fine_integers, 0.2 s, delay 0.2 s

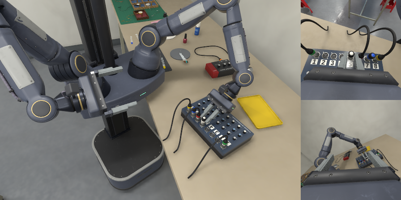R 362 -104 375, 14 99 -7, 90 -16 -41, 110. L 453 210 91, -4 -69 -72, -100 5 0, 21. Base. Camera 760 -275 768, -58 37 -73, 56 83 -2
36153,-10380,37490,-15199,-8374,-9720,11000,45302,20959,9117,17179,-18092,6895,2138,0,0,0

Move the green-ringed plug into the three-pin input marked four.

36143,-10365,37489,-15195,-8381,-9730,11000,46055,23823,12000,17169,-18085,6889,2138,3,8,-3
